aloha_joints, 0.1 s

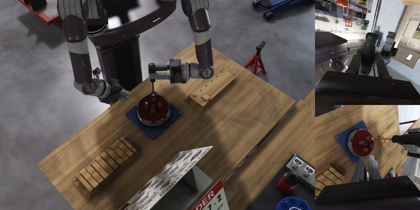R joints 33 15 64 83 -133 -52 112, 345 -221 1089, 5 65 -76, 7 76 65, 12. L joints -12 52 53 52 -111 -97 22, 338 -80 1134, -56 -83 -3, 83 -56 -1, 33. Torso joints 930. Base. Camera 1092 -546 2173, -48 31 -82, 57 82 -2
[-0.204, 0.906, 0.924, 0.902, -1.944, -1.692, 0.391, 0.35, 0.572, 0.258, 1.111, 1.443, -2.325, -0.900, 1.954, 0.13, 0.930, 0.000, 0.000, 0.000]

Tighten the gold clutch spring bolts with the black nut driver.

[-0.203, 0.869, 0.937, 0.931, -1.873, -1.662, 0.397, 0.24, 0.572, 0.258, 1.111, 1.443, -2.325, -0.900, 1.956, 0.13, 0.930, 0.000, 0.000, 0.000]
